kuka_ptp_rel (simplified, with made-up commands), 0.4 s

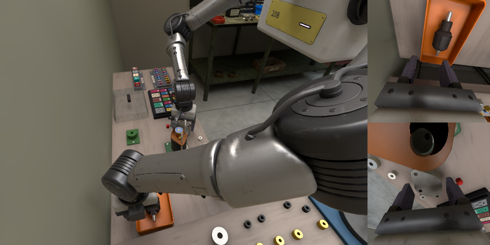R joints 56 25 -103 99 53 -71 20, 380 -63 48, 0 0 -100, 91 -42 0, 72. L joints 79 31 -120 68 -86 53 -54, 589 264 102, 0 0 -100, -100 4 0, 50. Torso joints 524. Base. Camera 542 468 591, -21 -69 -69, -96 27 3

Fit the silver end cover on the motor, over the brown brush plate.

R: PTP_REL {A1 -1.20, A2 -0.94, A3 -0.42, A4 -2.72, A5 -0.65, A6 1.39, A7 -1.16}
R: GRIP(69.0)
L: PTP_REL {A1 -0.01, A2 -0.05, A3 0.02, A4 -0.08, A5 0.03, A6 0.00, A7 -0.03}
